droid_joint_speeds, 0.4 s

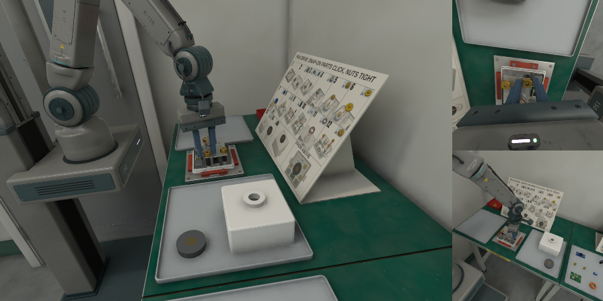R joints 6 20 -20 123 11 38 -136, 432 -161 72, 1 -1 -100, -98 -22 -1, 26. Torso joints 451. Base. Camera 447 -750 376, 6 88 -47, 99 -11 -9

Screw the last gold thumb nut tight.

[0.00, 0.00, 0.00, 0.00, 0.00, 0.00, 0.01, 1.00, 0.000, 0.000, 0.000, 0.000]
